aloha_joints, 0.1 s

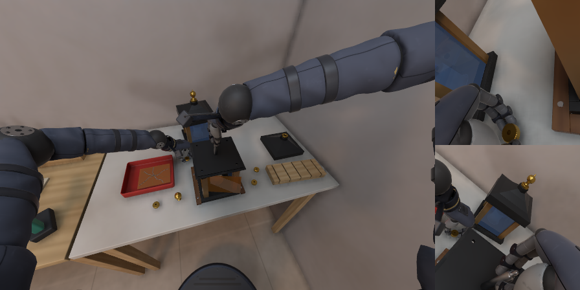R joints 126 21 -114 116 74 -60 87, 487 6 256, 4 0 -100, 96 27 4, 3, tips 15 36 124, 24 56 125, 7 54 125, -10 43 56, -22 42 51. L joints 91 37 -122 84 83 -23 16, 615 156 14, 0 1 -100, -77 63 1, 17, tips 15 -31 124, 23 -63 124, 5 -63 124, -10 -43 55, -22 -42 51. Torso joints 696. Base. Head 0 45. Camera 132 0 590, 71 0 -71, 0 -100 0
[1.583, 0.647, -2.123, 1.473, 1.447, -0.400, 0.271, 0.18, 0.015, -0.031, 0.124, 0.023, -0.063, 0.124, 0.005, -0.063, 0.124, -0.010, -0.043, 0.055, -0.022, -0.042, 0.051, 2.192, 0.362, -1.986, 2.031, 1.299, -1.044, 1.511, 0.04, 0.015, 0.036, 0.124, 0.024, 0.056, 0.125, 0.007, 0.054, 0.125, -0.010, 0.043, 0.056, -0.022, 0.042, 0.051, 0.696, 0.000, 0.000, 0.000, 0.001, 0.782]

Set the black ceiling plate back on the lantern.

[1.583, 0.648, -2.123, 1.474, 1.446, -0.399, 0.272, 0.03, 0.017, -0.052, 0.116, 0.021, -0.052, 0.121, 0.005, -0.053, 0.120, -0.010, -0.043, 0.056, -0.021, -0.041, 0.051, 2.193, 0.362, -1.985, 2.031, 1.301, -1.045, 1.510, 0.00, 0.015, 0.046, 0.121, 0.022, 0.051, 0.124, 0.006, 0.049, 0.123, -0.010, 0.044, 0.056, -0.021, 0.041, 0.052, 0.696, 0.000, 0.000, 0.000, 0.002, 0.783]
